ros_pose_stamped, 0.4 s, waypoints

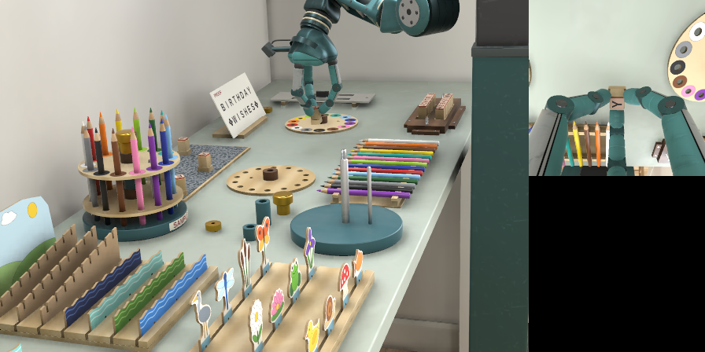R 256 -55 85, -1 -2 -100, -49 -87 2, 15, tips 0 -17 153, 15 9 153, -12 7 152. Base. Camera -179 1640 515, 30 -90 -31, -95 -29 -6
pose: {position: {x: 0.2556, y: -0.0554, z: 0.0846}, orientation: {x: 0.967, y: -0.255, z: -0.005, w: 0.009}}
gripper: {position: 0.0154}
thumb: {thumb_x: 0.0000, thumb_y: -0.0169, thumb_z: 0.1526}
index: {index_x: 0.0152, index_y: 0.0088, index_z: 0.1528}
middle: {middle_x: -0.0117, middle_y: 0.0068, middle_z: 0.1517}
base: {forward: 0.0000, left: 0.0000, turn_left: 0.000}

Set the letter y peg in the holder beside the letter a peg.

pose: {position: {x: 0.1745, y: -0.1324, z: 0.0846}, orientation: {x: 0.810, y: -0.585, z: -0.006, w: 0.028}}
gripper: {position: 0.0007}
thumb: {thumb_x: 0.0000, thumb_y: -0.0074, thumb_z: 0.1485}
index: {index_x: 0.0037, index_y: 0.0003, index_z: 0.1468}
middle: {middle_x: -0.0042, middle_y: 0.0023, middle_z: 0.1477}
base: {forward: -0.0001, left: 0.0000, turn_left: -0.001}
